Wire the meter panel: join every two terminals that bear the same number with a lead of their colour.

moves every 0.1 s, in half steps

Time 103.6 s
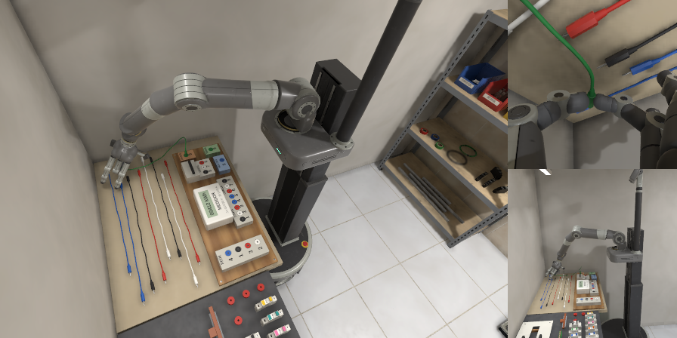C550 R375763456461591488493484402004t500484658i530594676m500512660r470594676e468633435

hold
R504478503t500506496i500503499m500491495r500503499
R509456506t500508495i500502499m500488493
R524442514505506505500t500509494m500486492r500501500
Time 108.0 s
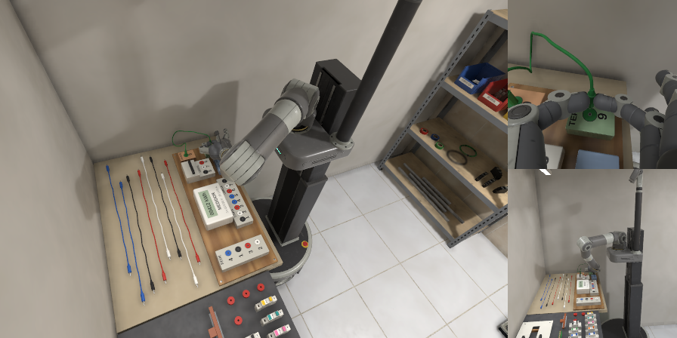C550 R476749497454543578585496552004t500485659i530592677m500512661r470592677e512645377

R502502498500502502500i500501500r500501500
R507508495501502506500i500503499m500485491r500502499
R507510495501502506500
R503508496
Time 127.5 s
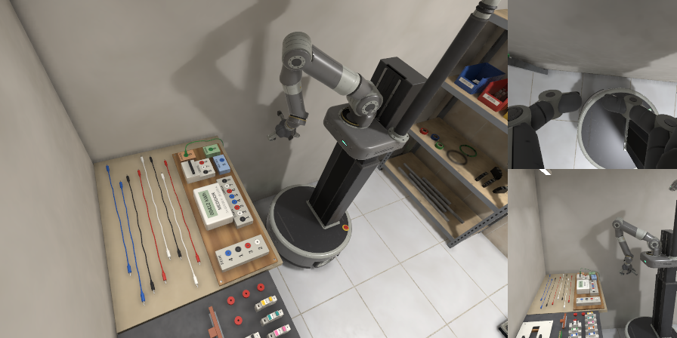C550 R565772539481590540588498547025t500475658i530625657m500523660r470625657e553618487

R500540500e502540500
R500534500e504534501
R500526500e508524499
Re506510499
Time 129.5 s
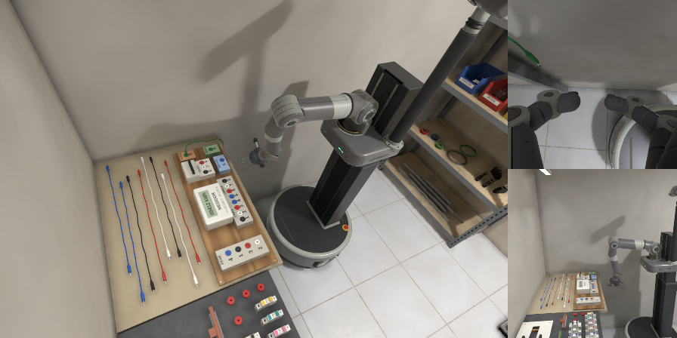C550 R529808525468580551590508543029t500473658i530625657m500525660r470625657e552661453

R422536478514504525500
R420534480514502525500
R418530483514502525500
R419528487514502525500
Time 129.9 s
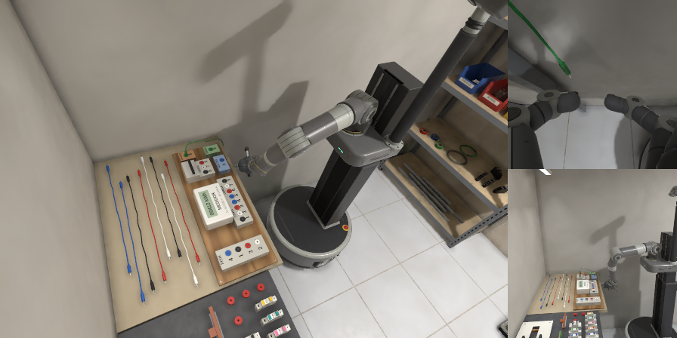C550 R511816521456567560589520542029t500473658i530625657m500525660r470625657e562683436

R428526495511502520500
R439522503508502515500
R452516509505500509500
R468514509
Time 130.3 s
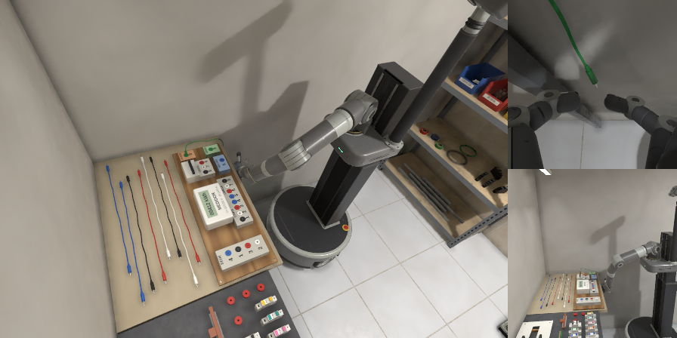C550 R498820520451558565587527542029t500473658i530625657m500525660r470625657e564696437

R483506503
R496502501
hold
hold
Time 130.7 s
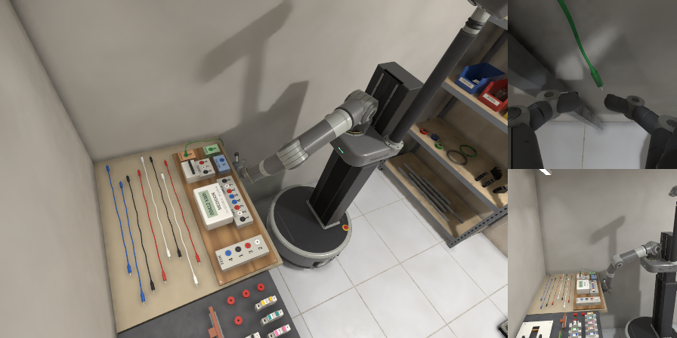C550 R495821521450558565586528542029t500473658i530625657m500525660r470625657e563697438

R496500510494500499500
R495498517488502496500
R497498522486502496500
R495498521488502496500
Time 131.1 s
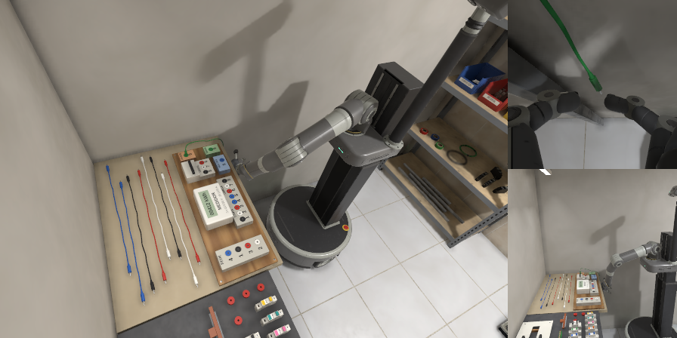C550 R494821524451563561587529540029t500473658i530625657m500525660r470625657e561695440

R497498522488504496500
R497498520488502496500e470468536
R498498514492500497500e480480525
hold
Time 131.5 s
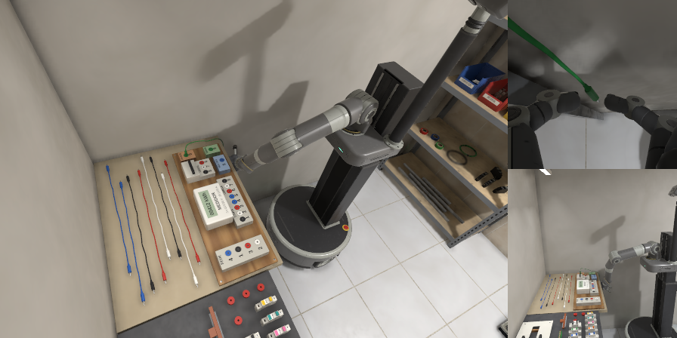C550 R493821528454568557588529536029t500473658i530625657m500525660r470625657e556690446

hold
hold
R495508507
R490514511
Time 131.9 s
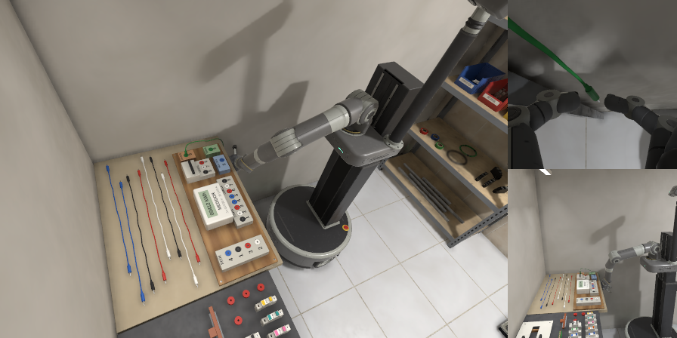C550 R493821528454568557588529536029t500473658i530625657m500525660r470625657e556691447

R490512511
R493508507
hold
hold
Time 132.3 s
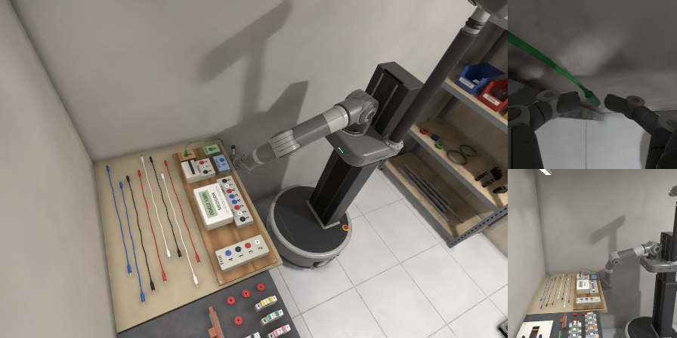C550 R491824530454568557589529536029t500473658i530625657m500525660r470625657e555693449

hold
R500500502t500506500m500495500
hold
Rt500506500m500495500
Rm500495500
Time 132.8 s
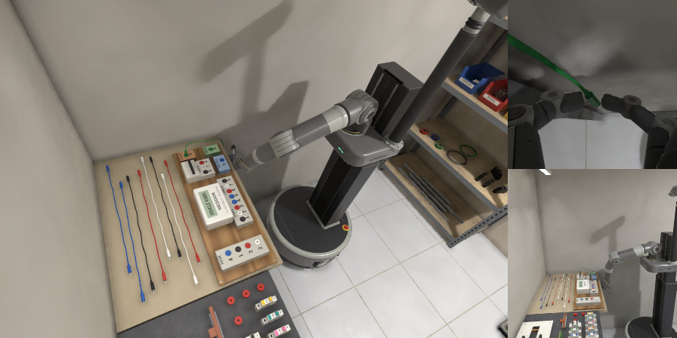C550 R491824530454568557589529536020t500478658i530625657m500521660r470625657e555693449

Rt500503500m500495500
Rt500503499m500495500
Rt500504499m500495500
Rm500495500
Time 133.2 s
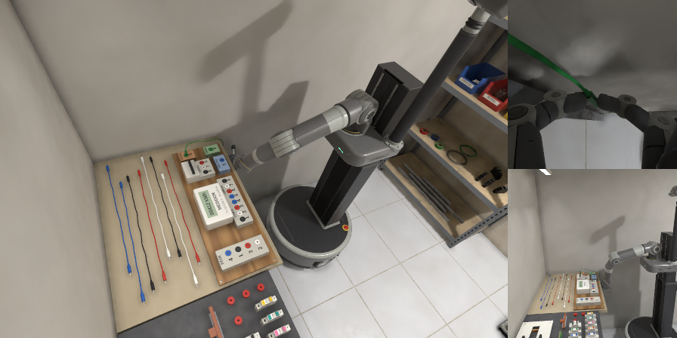C550 R491824530454568557589529536010t500481658i530625657m500515660r470625657e555693449

Rt500504500m500495500
Rt500504500m500495500
Rt500500499m500498499
Rt500503497i500496504m500494495r500495504
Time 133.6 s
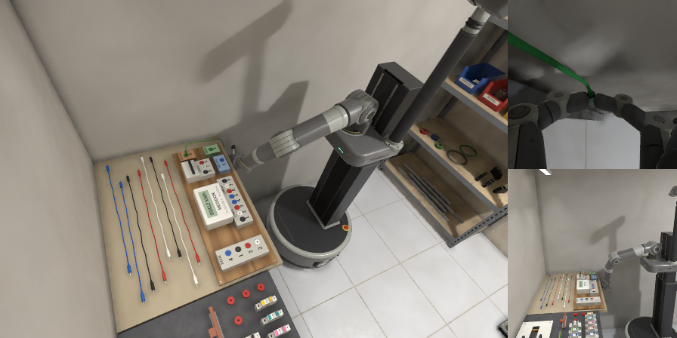C550 R491824530454568557589529536005t500483659i530625657m500511661r470625657e555693449

Rt500506495i500493506m500489492r500493506
Rt500508495i500493506m500488493r500493506
Rt500509495i500492506m500487493r500492506
Ri500492506r500492506
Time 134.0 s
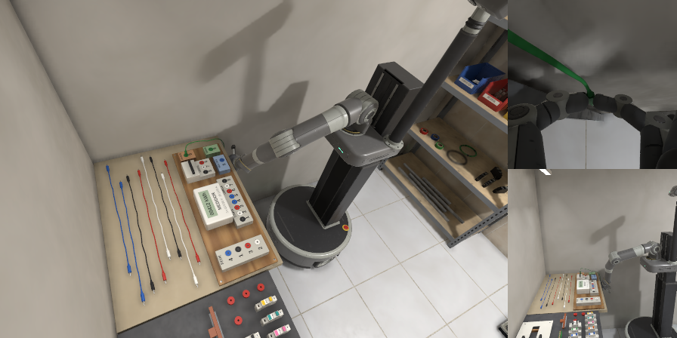C550 R491824530454568557589529536005t500483658i530617663m500511660r470616664e555693449

Ri500492506r500492506
Ri500492505r500492505
Ri500492505r500492505
Ri500492505r500493504
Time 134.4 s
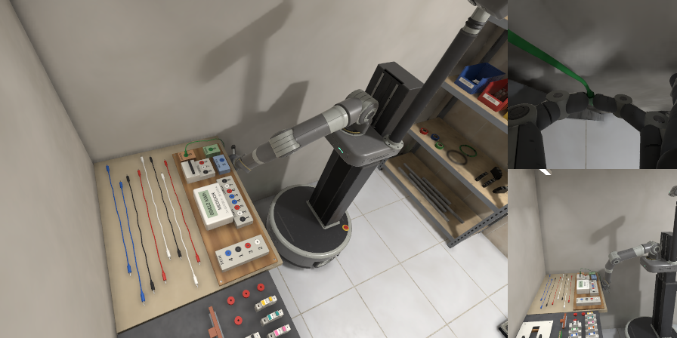C550 R491824530454568557589529536004t500483658i530607670m500511660r470606671e555693449

Ri500492504r500493504
hold
hold
Ri500496502r500497501
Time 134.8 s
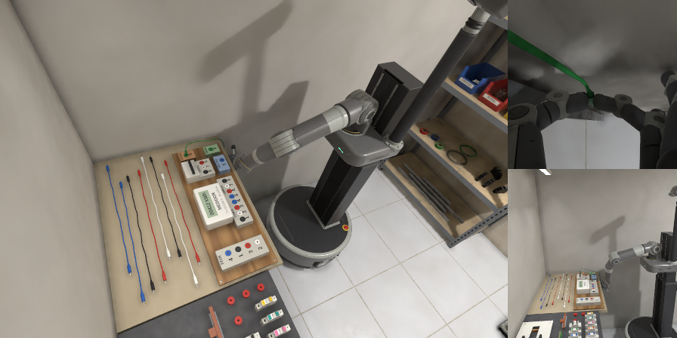C550 R491824530454568557589529536004t500483658i530598675m500511660r470600675e555693449

R503500496
R505500491i500496501r500497501
R508500487r500497501
R512500486
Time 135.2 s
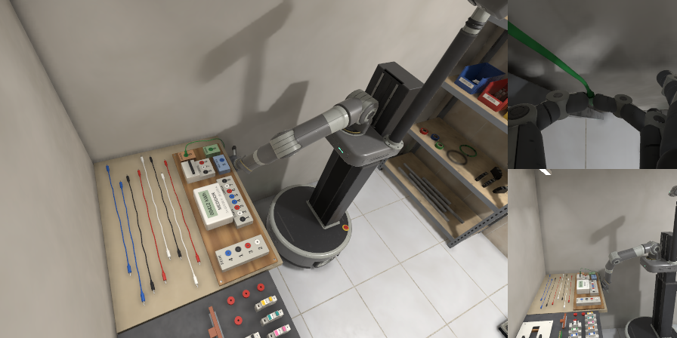C550 R493824528454568557588529536004t500483658i530594676m500511660r470596676e556693447

R512500488
hold
hold
hold
